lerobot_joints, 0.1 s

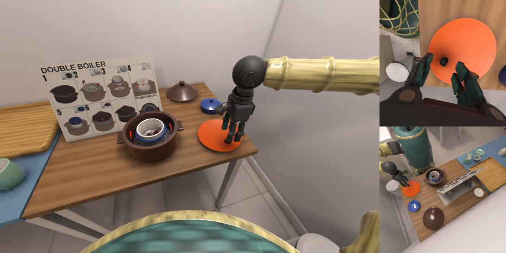R joints 121 55 76 134 -69 -86 -18, 505 -166 73, 0 1 -100, 100 7 0, 54. Torso joints 411. Head -1 44. Camera 132 -2 464, 72 -1 -69, -1 -100 0
{"j1.pos": 121.1, "j2.pos": 54.6, "j3.pos": 75.9, "j4.pos": 133.7, "j5.pos": -69.3, "j6.pos": -86.0, "j7.pos": -17.9, "grip.pos": 48, "t1.pos": 411.2, "pan.pos": -0.8, "tilt.pos": 44.0}

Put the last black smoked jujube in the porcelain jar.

{"j1.pos": 120.9, "j2.pos": 55.5, "j3.pos": 75.5, "j4.pos": 134.0, "j5.pos": -70.0, "j6.pos": -86.4, "j7.pos": -18.9, "grip.pos": 48, "t1.pos": 411.5, "pan.pos": -0.8, "tilt.pos": 44.0}
